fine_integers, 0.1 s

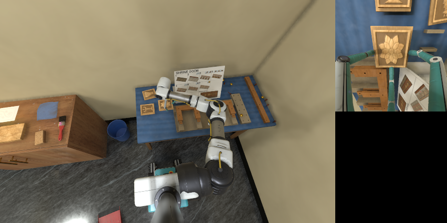R 612 -108 93, 1 -15 -99, 87 -49 8, 83, tips 0 -61 199, 53 33 200, -16 11 195. Base. Camera 43 -12 1156, 43 -6 -90, -13 -99 0
61240,-10755,9323,26013,15039,-1073,8268,0,-6107,19897,5333,3303,19956,-1603,1096,19540,0,0,0

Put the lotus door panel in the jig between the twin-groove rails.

58047,-15756,10698,26052,15037,-1149,6770,0,-3274,19714,2233,-57,19379,-603,390,19238,-1,-8,2
